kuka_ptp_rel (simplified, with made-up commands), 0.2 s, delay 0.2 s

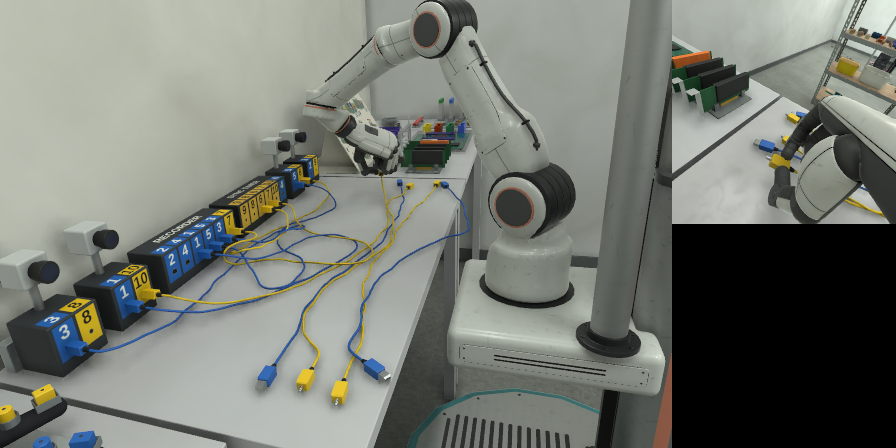R joints 29 27 91 -72 101 124, 456 -425 47, 5 -36 -93, -96 -27 5, 2, tips 25 50 154, 26 82 156, 9 64 90, -14 60 80, -31 59 73. Torso joints 344. Base. Camera 86 891 429, 35 -87 -36, -94 -34 -8

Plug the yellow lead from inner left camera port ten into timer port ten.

PTP_REL {A1 -2.44, A2 -3.31, A3 3.87, A4 2.22, A5 -5.83, A6 -1.06}
GRIP(0.0)
SET_thumb({thumb_x 0.7, thumb_y 3.3, thumb_z -1.9})
SET_index({index_x 0.2, index_y -2.7, index_z -1.9})
